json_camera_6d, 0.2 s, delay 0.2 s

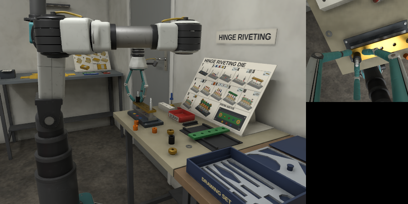R -71 -14 1079, -1 96 27, -35 24 -90, 30, tips 0 -21 199, 19 10 199, -19 11 199. Base. Camera 356, 0 -96 -27
{"arm": {"position": [-0.071, -0.014, 1.079], "rotation": [0.935, 0.105, -0.338, -0.354, 0.244, -0.903], "gripper": 0.030, "thumb": [0.000, -0.021, 0.199], "index": [0.019, 0.010, 0.199], "middle": [-0.019, 0.011, 0.199]}, "base": [0.000, 0.000, 0.000]}

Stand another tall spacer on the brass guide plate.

{"arm": {"position": [-0.070, -0.045, 1.069], "rotation": [0.937, 0.105, -0.334, -0.350, 0.244, -0.905], "gripper": 0.030, "thumb": [0.000, -0.022, 0.199], "index": [0.019, 0.011, 0.200], "middle": [-0.019, 0.011, 0.199]}, "base": [0.000, 0.000, 0.000]}
